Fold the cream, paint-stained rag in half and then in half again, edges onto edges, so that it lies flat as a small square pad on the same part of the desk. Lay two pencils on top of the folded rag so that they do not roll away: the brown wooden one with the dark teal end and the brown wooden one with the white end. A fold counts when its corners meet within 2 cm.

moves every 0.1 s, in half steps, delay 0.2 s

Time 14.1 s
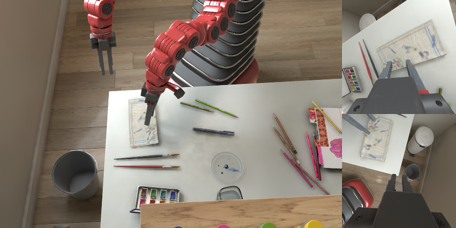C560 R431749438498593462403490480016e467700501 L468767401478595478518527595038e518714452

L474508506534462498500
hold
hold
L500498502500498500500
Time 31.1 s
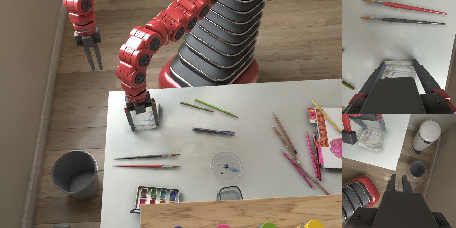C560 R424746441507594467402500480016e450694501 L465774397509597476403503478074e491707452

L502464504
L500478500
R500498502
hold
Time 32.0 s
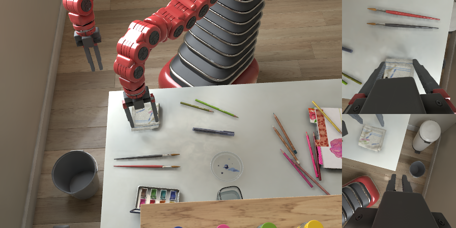C560 R424746441507594467402500480016e450694501 L465767397509597476402504478074e490704452

L635474482494496498493
L651474481494494498500
L655476483494494498497
L657480483494494498500e586524504
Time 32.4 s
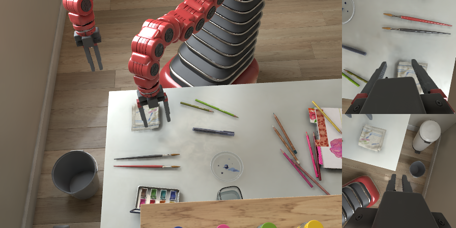C560 R424746441507594467402500480016e450694501 L480765395509596474403503477067e500709454

L657482483494494496497e573520507
L659488485494494496500e569518507
L659490483494494498497e578518500
L659496485494494498500
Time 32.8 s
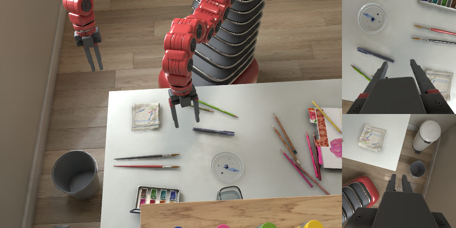C560 R424746441507594467402500480016e450694501 L505761392510595470404502474061e515714455

L659500485494494498497
L657502483492494499500
L655508483494494498497
L655514485494494498500
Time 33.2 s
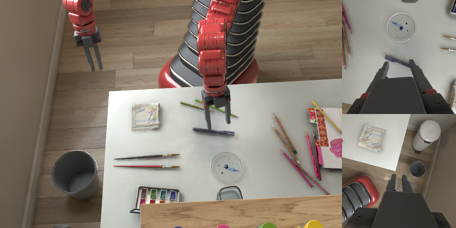C560 R424746441507594467402500480016e450694501 L532761389512594467404501470055e529717455

L655518487494494498497
L655520485492494499500
L651522485492494499500
L634520489494494498500
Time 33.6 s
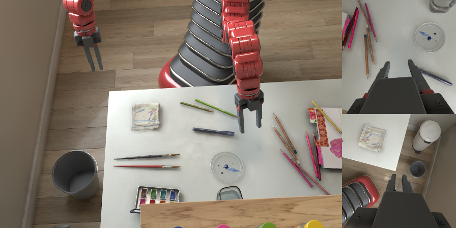C560 R424746441507594467402500480016e450694501 L558763386513592464406501467049e546720455

L612516490494496498500
L570510495
hold
hold
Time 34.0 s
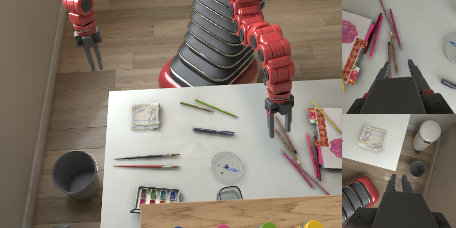C560 R424746441507594467402500480016e450694501 L581767383515591462407500464049e561721455

hold
L500496502
hold
L500506502
L500522500
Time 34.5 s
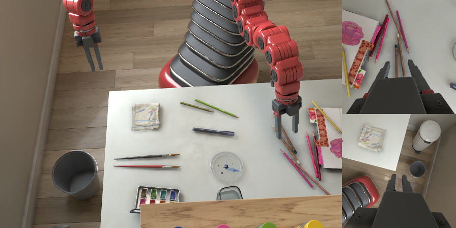C560 R424746441507594467402500480016e450694501 L585768383515591461407500464049e564722455

L500536500
L500540502
L498530504
L498516504
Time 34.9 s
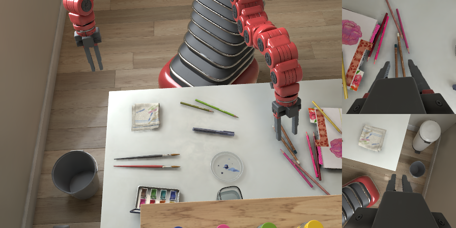C560 R424746441507594467402500480016e450694501 L586771382515591461407500464049e564723455

hold
hold
L500498502
hold
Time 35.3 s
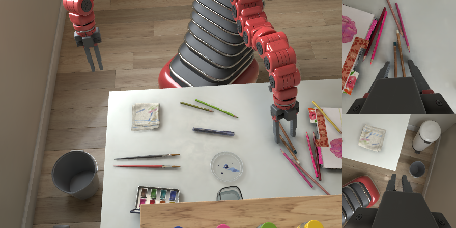C560 R424746441507594467402500480016e450694501 L585775383515591461407500464049e563725456

L500498502500500500489
hold
L502496500500500500480
hold
L502496498498500500490
hold
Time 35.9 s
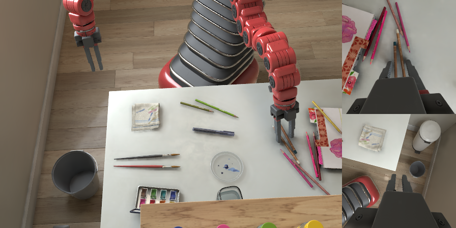C560 R424746441507594467402500480016e450694501 L585775382515591461407500464031e563725456

L502496498500498500491
hold
L502498498500500500500
hold
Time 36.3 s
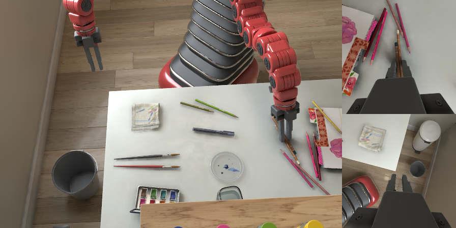C560 R424746441507594467402500480016e450694501 L586775382515591461407500464016e564724456

L502498498
L502498498500500500506
hold
hold
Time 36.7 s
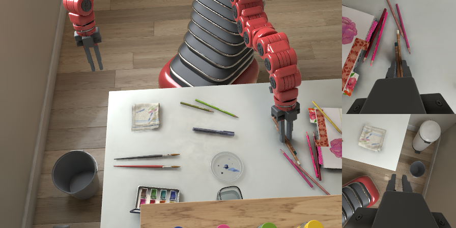C560 R424746441507594467402500480016e450694501 L586775381515591461407500464015e564724455

L500498502
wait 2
L498474502
L494452502
L472438508498504500500
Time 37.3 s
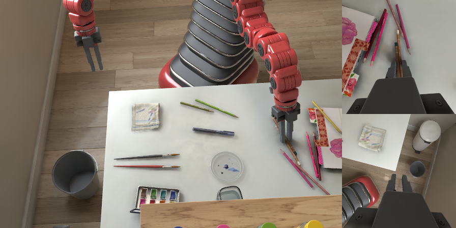C560 R424746441507594467402500480016e450694501 L586775381515591461407500464015e564724455

L445442514500510500500
L409456522500516500500
L384464528500522500500
L366474532502524500500
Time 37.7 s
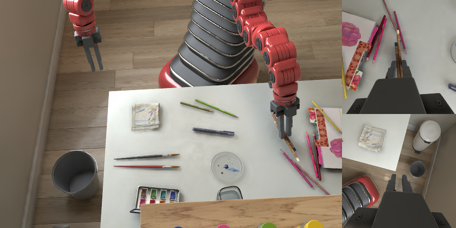C560 R424746441507594467402500480016e450694501 L582767382515590460406500466015e562722455

L360476534502526500500
L358478532502526502500
L356482534500526502500
L358488536500526502500
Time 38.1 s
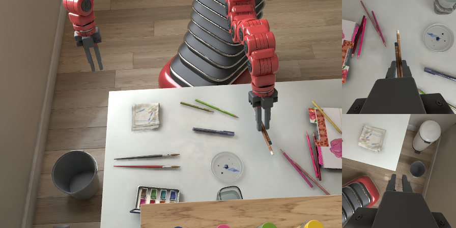C560 R424746441507594467402500480016e450694501 L562762387510590459403501478015e552722459

L358490534500526500500
L358492534500526500500
L358494534500526500500
L358500534500526502500
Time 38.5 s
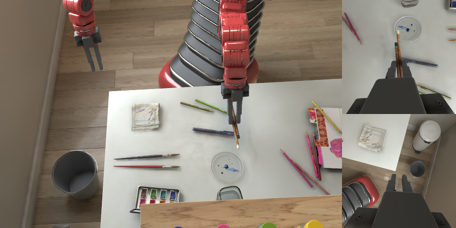C560 R424746441507594467402500480016e450694501 L538760392504590458400500492015e540722463

L360502534502526502500
L360506534502526502500
L360508534500526500500
L360512534500526500500
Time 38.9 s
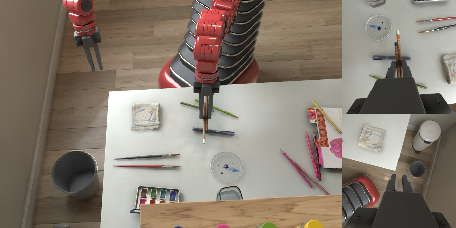C560 R424746441507594467402500480016e450694501 L515760397497591458400500507015e529722467

L360514534498526500500
L362518536500524502500
L364520536500524502500
L376518533500522502500
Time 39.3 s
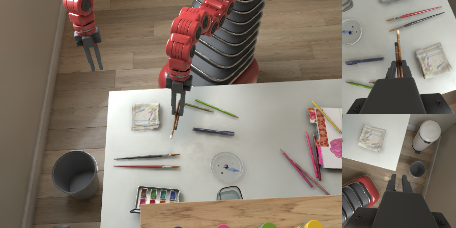C560 R424746441507594467402500480016e450694501 L491762402492591459402501522015e517722469

L394516528498520502500
L431508517498514502500
L467506510
hold
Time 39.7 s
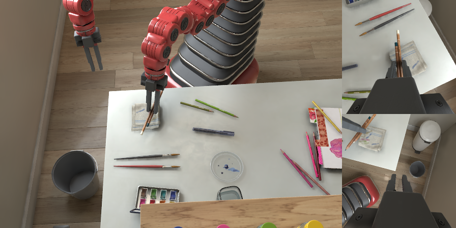C560 R424746441507594467402500480016e450694501 L469765407486591461406501534015e506721472

hold
hold
hold
L504508500
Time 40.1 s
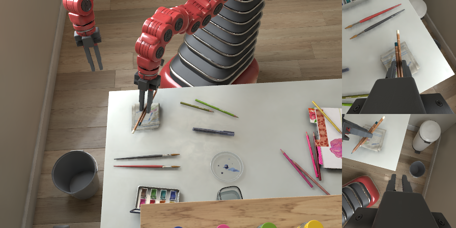C560 R424746441507594467402500480016e450694501 L465766409484591461407500537015e504721472

L504518500
L506526500
L506528500
L504526502
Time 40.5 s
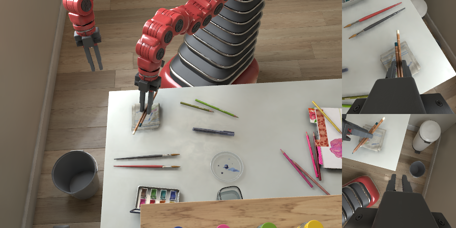C560 R424746441507594467402500480016e450694501 L465768408485591461407500537015e505721472

L502524502500500500511
hold
L502506502
hold
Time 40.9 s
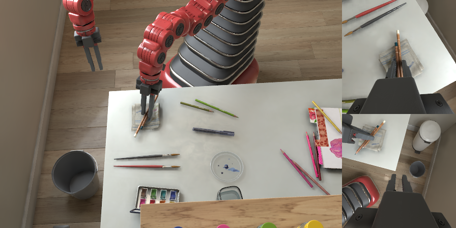C560 R424746441507594467402500480016e450694501 L466773408485591461407500537016e506724473

hold
L500498502
hold
hold
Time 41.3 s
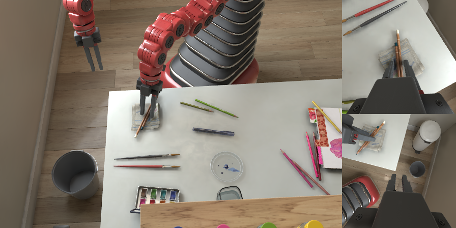C560 R424746441507594467402500480016e450694501 L466774408485591461407500537026e506724473

hold
L500478502
L500456500500502500500
L498442496502514498500
L495442492506528496500
